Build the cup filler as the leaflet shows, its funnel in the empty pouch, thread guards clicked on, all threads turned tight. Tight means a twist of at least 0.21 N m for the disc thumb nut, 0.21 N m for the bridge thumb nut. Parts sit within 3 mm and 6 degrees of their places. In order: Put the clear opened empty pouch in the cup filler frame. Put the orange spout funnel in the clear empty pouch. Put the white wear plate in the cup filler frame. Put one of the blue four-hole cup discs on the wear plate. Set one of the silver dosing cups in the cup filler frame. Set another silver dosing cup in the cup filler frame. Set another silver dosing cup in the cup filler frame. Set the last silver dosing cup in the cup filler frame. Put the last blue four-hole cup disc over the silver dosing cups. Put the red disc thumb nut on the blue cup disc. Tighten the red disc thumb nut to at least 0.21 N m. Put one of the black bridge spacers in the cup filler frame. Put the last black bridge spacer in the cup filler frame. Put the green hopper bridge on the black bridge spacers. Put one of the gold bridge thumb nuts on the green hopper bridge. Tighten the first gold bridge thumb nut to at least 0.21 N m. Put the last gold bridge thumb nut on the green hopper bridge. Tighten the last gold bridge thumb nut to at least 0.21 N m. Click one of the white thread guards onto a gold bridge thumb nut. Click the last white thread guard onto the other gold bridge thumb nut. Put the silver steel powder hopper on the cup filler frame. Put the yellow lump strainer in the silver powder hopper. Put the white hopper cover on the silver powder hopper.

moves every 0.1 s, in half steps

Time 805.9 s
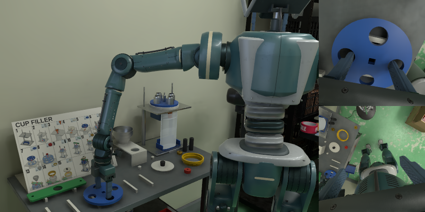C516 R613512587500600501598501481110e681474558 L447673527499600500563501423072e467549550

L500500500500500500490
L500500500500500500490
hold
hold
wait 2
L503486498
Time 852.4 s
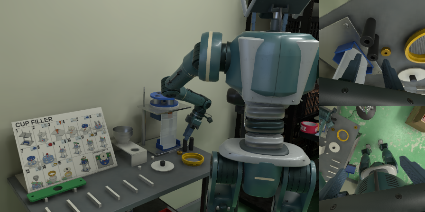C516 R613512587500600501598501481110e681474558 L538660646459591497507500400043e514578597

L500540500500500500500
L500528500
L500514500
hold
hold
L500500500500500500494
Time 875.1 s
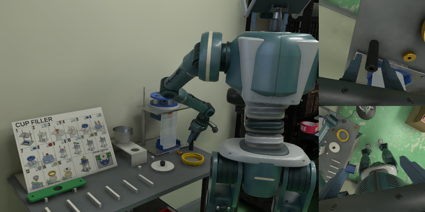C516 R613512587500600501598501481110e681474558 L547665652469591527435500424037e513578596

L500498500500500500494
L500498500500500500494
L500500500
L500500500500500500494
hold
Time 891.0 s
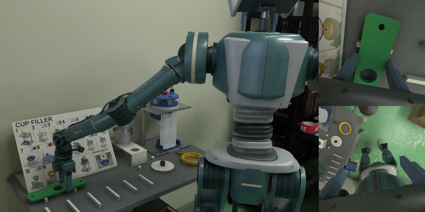C516 R599512575500600501598501482110e667474547 L408674536500600499565499424055e469583513

L500500500500500500490
L500500500500500500490
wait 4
L500482500
L501462502
L503448510500494500500
L507438521500484500500
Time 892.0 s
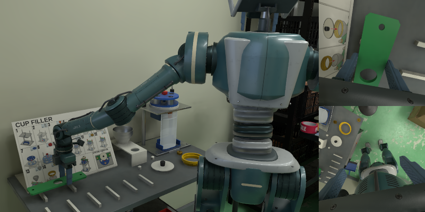C516 R599512575500600501598501482110e667474547 L408666538500600499567499426055e469580507

L513426539500474500500
L517414555500464500500
L521408566502456499500
L525406573502448499500
L529410576500442500500
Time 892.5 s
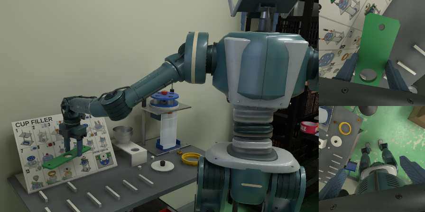C516 R599512575500600501598500482110e667474547 L414642555500600500591500459055e466574502

L530414577500438500500e487496526
L532414581500434500500e487500537
L535416583499430498500e485500547
L535420583502430499500
L537424582502430499500e474470547
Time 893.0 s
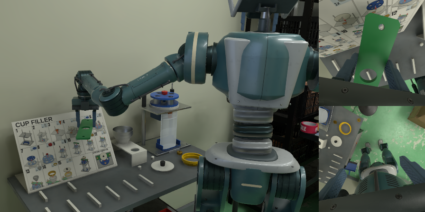C516 R599512575500600501598500482110e667475547 L423619577500600500598500521055e463573512

L538428580500430500500e464440541
L541430580499430498500e460420543
L546436582501430497500e465416547
L548438585502428499500e472416557
L551440586500428500500e481422568
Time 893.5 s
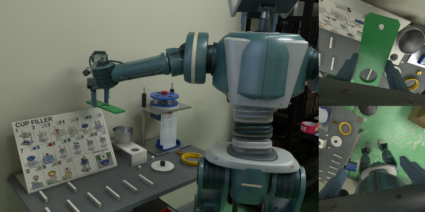C516 R599512575500600501598500482110e667474547 L435601600500600500564500577055e453553525

L554444587500430500500e490426572
L559448593502430499500
L562452594502430499500
L565458592502432499500
L570466591502436499500
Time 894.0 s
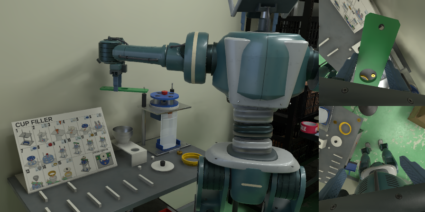C516 R599512575500600501598500482110e667474547 L452588625500600501504499600055e454534548

L575474593500438500500
L577480592500442500500
L581490590502448499500
L584496588502452499500
L588504586502456499500
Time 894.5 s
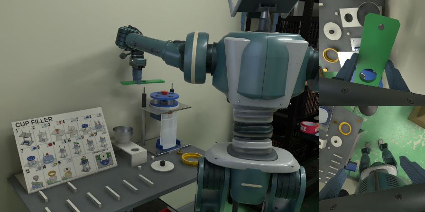C516 R599512575500600501598500482110e667474547 L472585648500600500459500591055e468524573

L586510583503462501500
L577514571501470502500
L569514562500478500500
L550510543502486499500
L532508528502492499500
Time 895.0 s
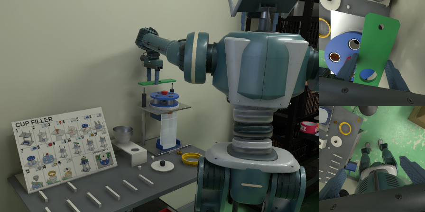C516 R599512576500600501598501482110e667474547 L493588667500600501436499577055e486525591

L514502513
L505500504500498500500
hold
hold
hold
L499508498
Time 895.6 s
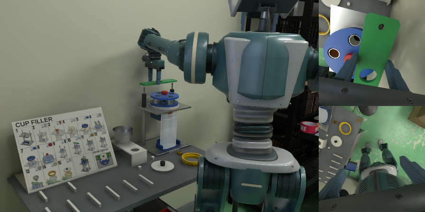C516 R599512575500600501598501482110e667474547 L494589668500600501435499576055e489526593

L499516498
L500522500
L500520500
L500510500
hold
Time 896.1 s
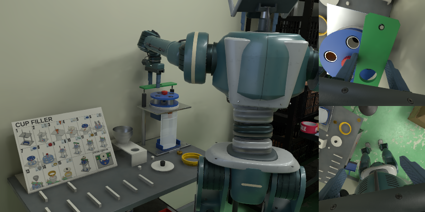C516 R599512575500600500598501482110e667474547 L494593668500600501435499576055e489528593

hold
L500516500e502502499
L500534500e504510503
L500536500e504512503
L500526500
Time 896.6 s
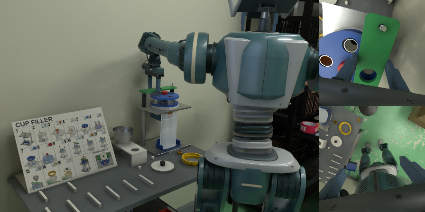C516 R599512575500600501598501482110e667474547 L494599668500600501435499576055e490530594

L500514500
hold
hold
L500508500
L500504500
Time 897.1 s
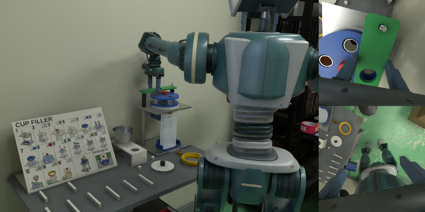C516 R599512575500600501598501482110e667474547 L494599668500600501435499576055e490530594

L503502498
L503502496
L500502500
L497502504
hold
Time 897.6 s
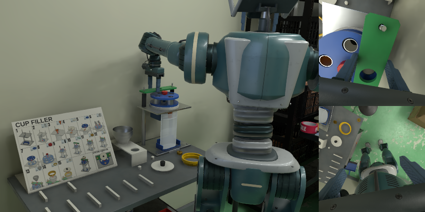C516 R599512575499600501598501482110e667474547 L494599668500600500435499576055e490530594

L500502500
L500500496
L498498497
L500498500
L504498503
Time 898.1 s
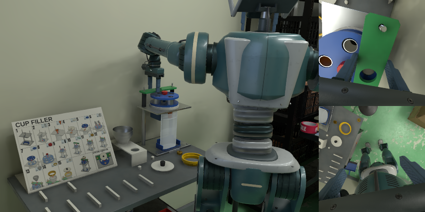C516 R599512575500600501598501482110e667474547 L494599668500600501435499576055e489530594

hold
L500500500
L499504498
L499510498
hold
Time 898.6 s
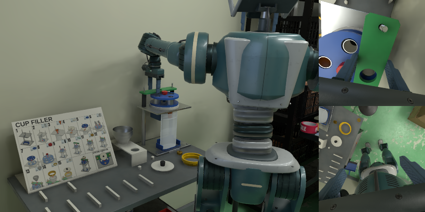C516 R599512575500600501598501482110e667474547 L494601668500600501435499576055e490531594

L500502500
hold
hold
L500500500500500500513
hold
hold
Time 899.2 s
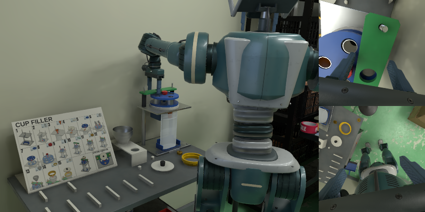C516 R599512575500600501598501482110e667474547 L494601668500600501435499576068e490531594

hold
hold
hold
L500484500
L499466498
L503454496
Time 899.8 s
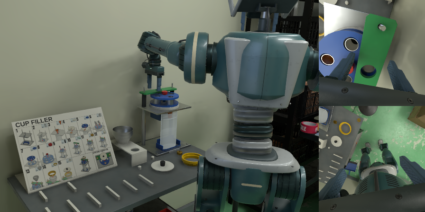C516 R599512575500600501598501482110e667474547 L494596668500600501435499576068e489529593

L508454489
L524466470
L543478450e460468465
L551488439e461470463
L551494439
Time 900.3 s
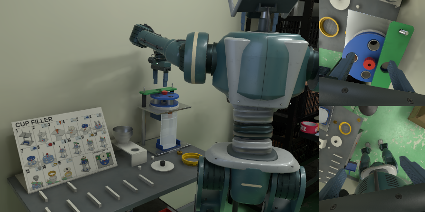C516 R599512575500600500598501482110e667474547 L503589657500600501435499576068e481522586

L540496452
L526498469
L512500484
L504500495
hold
hold
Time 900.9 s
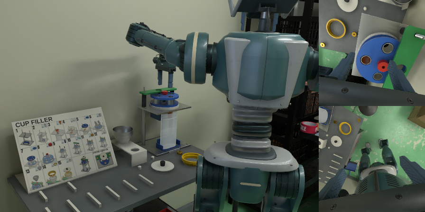C516 R599512575500600501598501482110e667475547 L508588651500600501435499576068e477520583

B501499500
B505496500
B513490500
B522482500
L504502503500500500500 B529475500
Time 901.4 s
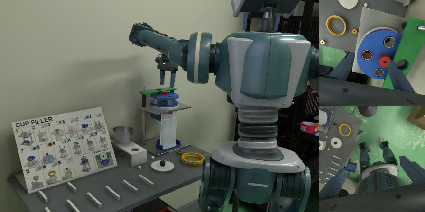C516 R604512579500600501598500482110e672474552 L513588655500600501435499576068e482520587

B534471500
B537469500
B539468500
B537469500
B533472500
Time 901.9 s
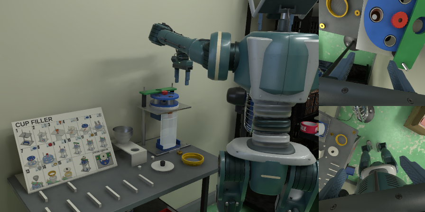C516 R625512597500600500598501482110e692475568 L533589672500600501435499576068e502520604

B526478500
B518485500
B510492500
hold
hold
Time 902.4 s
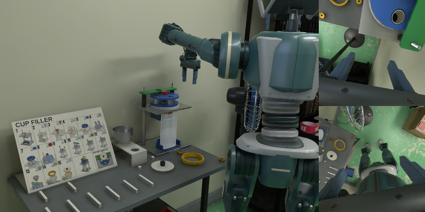C516 R634512604499600500598501482110e701475576 L542589679500600501435499576068e511520611

hold
hold
hold
L503492485500504500478
L505484468500508500500
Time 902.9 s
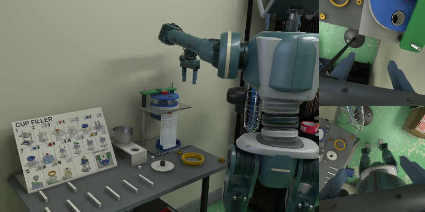C516 R633512604500600500598501482110e701475575 L542588678500600501436499577064e510520610

L510496444500512500500
L514518428500518500500
L518548421500526500500
L518572421500532500500
L514588428498534501500
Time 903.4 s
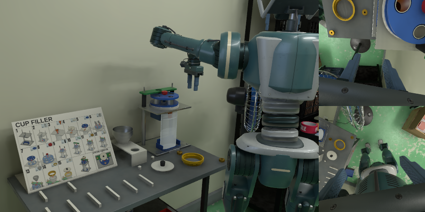C516 R633512604500600500598501482110e701475575 L546596659500600502453499588046e501524601

L510596437497534499500
L504602442499536498500e485548486
L501604449500536500500
Re498500501 L495606455500534500500e495542496
L491606459500534500500e499538498
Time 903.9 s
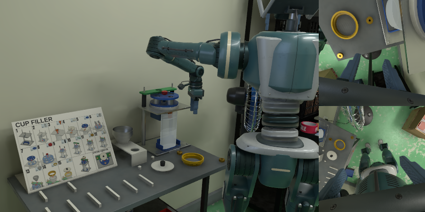C516 R633512604500600501598501482110e701474575 L547624644499600501484499599046e498536598

L482608464500532500500e503542501
L476608470500530500500e506546503
L468608476500526500500e508540507
L460604481500522500500e513538511
L456590491500518500500
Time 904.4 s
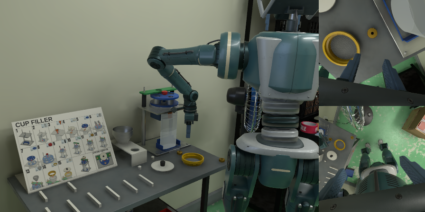C516 R633512604500600501598501482110e701475575 L539654636499600501511500599046e500547600

L454576496500514500500
L463554500502508499500e506530499
L475532500502504499500
L484516500
hold
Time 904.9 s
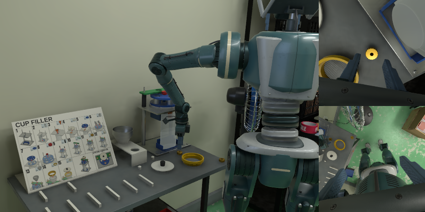C516 R633512604500600501598501482110e701474575 L530667636499600501519499598046e502553600

hold
hold
L500512500
L500526500
L500534500
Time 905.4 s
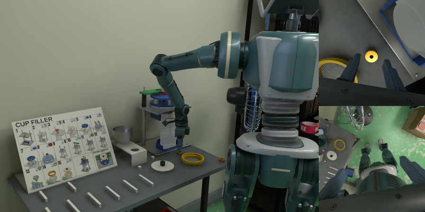C516 R633512604500600501598501482110e701474575 L530671636499600501519499598046e503555601

L502536499
L502530499
L500520500
L498510501
hold
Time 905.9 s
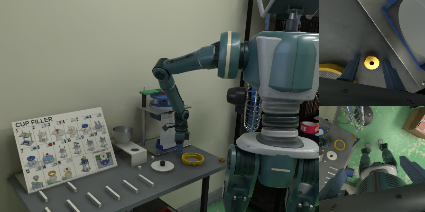C516 R633512604500600501598501482110e701474575 L530677636499600501519499598046e506559603

hold
L500500500500500500460
L500500500498500501460
L500500500498500501460
L501500502500500500467
hold
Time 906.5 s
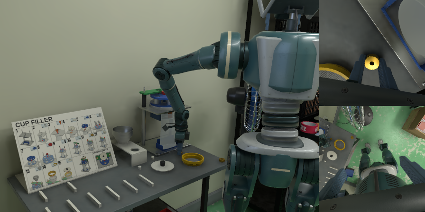C516 R633512604500600501598501482110e701474575 L530677636499600500519500598027e506559603

hold
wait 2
L502480499
L503460498
L508440493
L515422487500498500500
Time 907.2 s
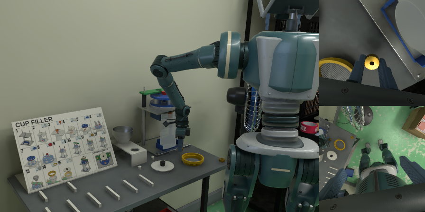C516 R633512604500600500598501482110e701474575 L531669635499600501519500598027e502554600

L518402483e464450465
L516386480500498500500e459444452
L511380478500496500500
L504376479497494499500
L494376481497492499500
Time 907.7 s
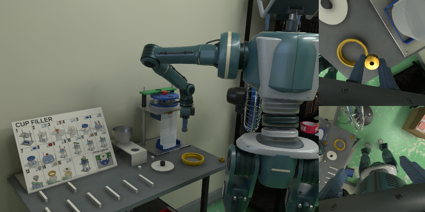C516 R633512604500600500598501482110e701475575 L535638630499600501515499599027e491541585

L482378485498490501500
L468378488498486501500
L457384492500482500500
L442390498500476500500
L430398505497472499500
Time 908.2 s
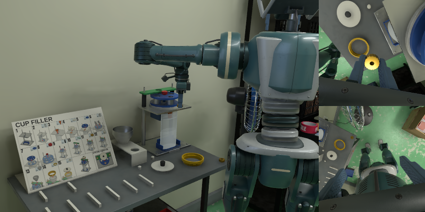C516 R633512604500600500598501482110e701475575 L525606627499600501500499600027e486537565

L417410515497466499500
L406424525498462501500e500506479
L396438536500458500500e502508499
L394454548500456500500
L397474562498454501500
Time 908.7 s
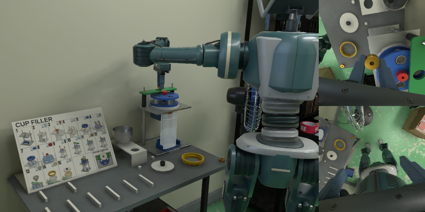C516 R633512603500600501598501482110e701474575 L499586635501600500464500593027e485538561

L406490574499456503500
L424504582501462502500
L448512580501472502500
L472514564501482502500
L487512546501488502500
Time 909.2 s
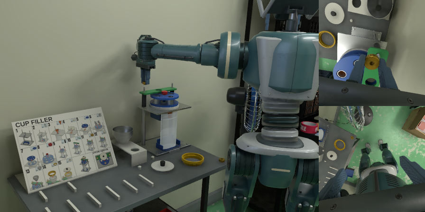C516 R633512604500600501598501482110e701475575 L482586652501600499438501579027e489535579

L495508524
L499504510
hold
hold
hold
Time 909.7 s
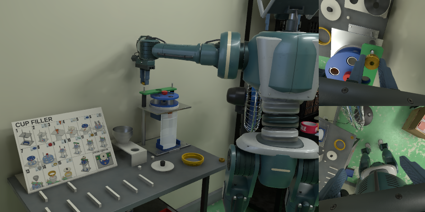C516 R633512604500600501598501482110e701475575 L481588657500600500435500576027e490535583

L499508498
L499516498
L499520498
L500518500
L500512500
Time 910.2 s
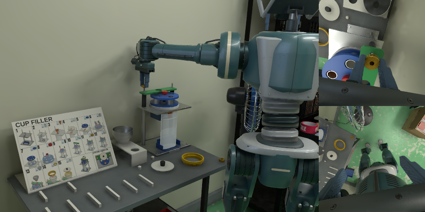C516 R633512604500600501598501482110e701475575 L481592657500600500435500576027e490535583

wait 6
L499498498
hold
hold
hold
L500510500
L500520500
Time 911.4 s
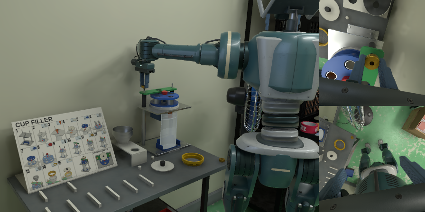C516 R633512604500600501598501482110e701475575 L481593657500600500435500576027e490536582

L500522500
L502518499
L502510499
hold
L501502497500500500500
hold
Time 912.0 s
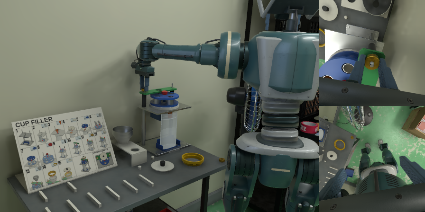C516 R633512604500600501598501482110e701475575 L481597657500600500435500576027e490536583

L501502497500508500500
L501502497500550500500
L501502497500594500500
L501502497500616500500
L501502497500620500500
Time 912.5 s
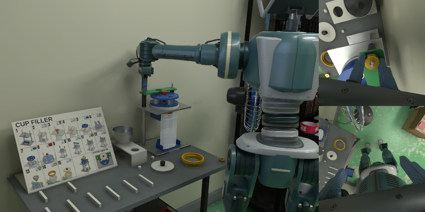C516 R633512604500600500598501482110e701475575 L481597657500600500487500599027e490536582

L501502497500620500500
L502502499500618500500
Re498500501 L502502499498620501500e501494502
L502502499498622501500
L502502499500622500500
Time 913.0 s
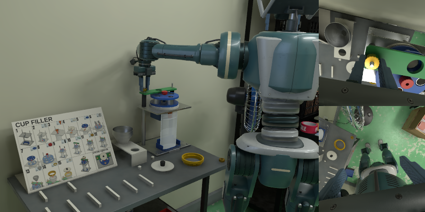C516 R633512604500600501598501482110e701475576 L481597657500600501584500554027e490536582

L502502499498620501500
L502502499498620501500
L502502499498620501500
L502500499498620501500
L502500499498620501500
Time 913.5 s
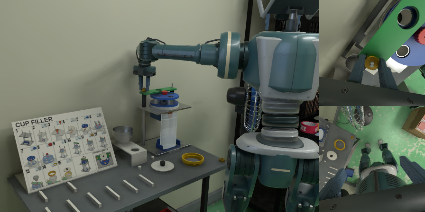C516 R633512604500600501598501482110e701475576 L481597657500600500586500448027e490536582

L502500499498620501500
L502500499500620500500
L502500499500620500500
Re500500500 L502500499498614501513e501494502
L502500499498570501500
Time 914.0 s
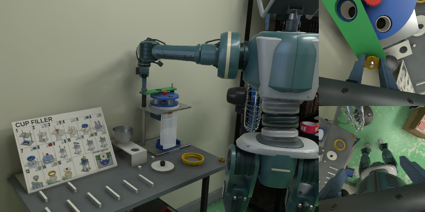C516 R633512604500600501598501482110e701475575 L481597657500600500493500400032e490536582

L502500499500526500500
hold
hold
hold
L498500501
L498502501500492500500
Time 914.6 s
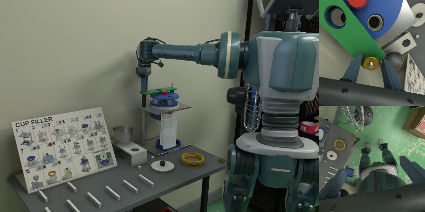C516 R633512604500600501598501482110e701475576 L481597657500600500482500402040e490536582

L501502502502454499500
L501500502502410499500
L500500500500390500500
L499500498500384500500
L500500500500384500500
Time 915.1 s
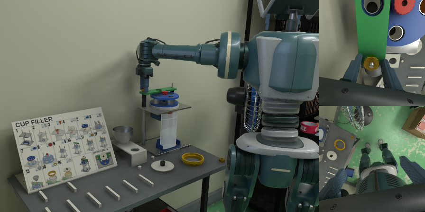C516 R633512604500600501598501482110e701475576 L481597657500600501556501417040e490536582

L500500500500386500500
L500500500500386500500
L500500500500384500500
L500500500500386500500
L500500500500386500500
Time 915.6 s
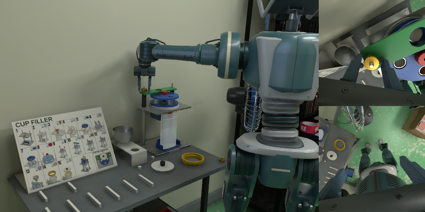C516 R633512604500600501598501482110e701475576 L481597657499600500600501500040e490537582

L500500500500386500500e500494500
L500500500502386499500
L500500500502386499500
L500502500500384500500
L500500500500384500500
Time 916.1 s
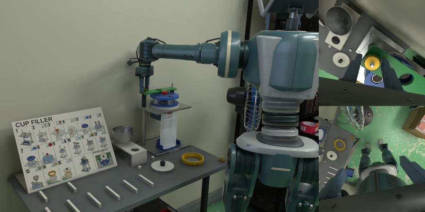C516 R633512604500600501598500482110e701474576 L481597657500600500538500593040e490536582

L500500500500386500500
L500500500502386499500
L500500500500392500477
L500500500500434500500
L500500500500476500500
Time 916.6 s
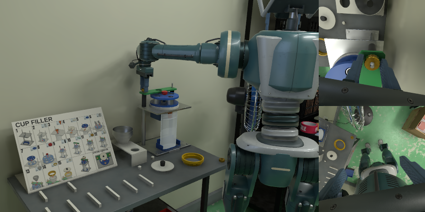C516 R633512604500600501598501482110e701474576 L481597657500600500448500585030e490536582

hold
L501500497500508500500
L502500499500548500500
L502500499500592500500
L502500499500612500500
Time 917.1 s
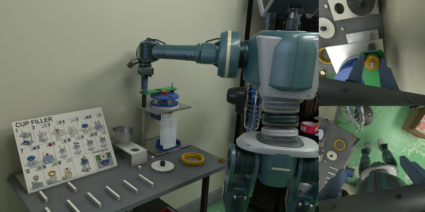C516 R633512604500600501598501482110e701474576 L481597657500600501479499598029e490537582

Re500502500 L501500497500616500500e500494500
L501500497500616500500
L502500499498614501500
L502500499498614501500
L502500499500614500500
